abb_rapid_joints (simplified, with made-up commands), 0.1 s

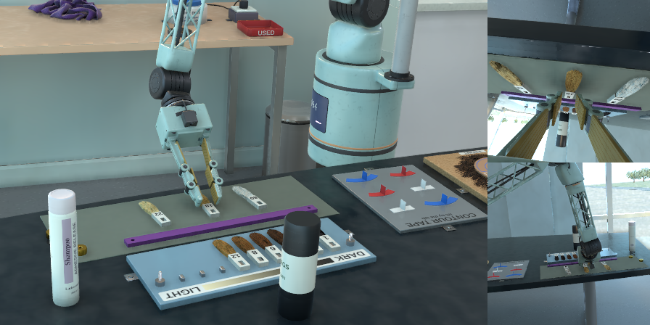R joints -23 58 109 99 54 15, 674 564 36, -7 83 -55, -100 -8 0, 34. Torso joints 161. Camera 1170 2195 839, -31 -87 -39, -95 32 5
MoveAbsJ [-23.0,58.3,108.9,99.5,53.6,15.2], v10, fine, tool0;
g_MoveTo 34.4;
Set_torso [160.5];

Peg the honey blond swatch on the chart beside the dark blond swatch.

MoveAbsJ [-23.0,59.0,108.8,100.0,53.7,14.5], v60, fine, tool0;
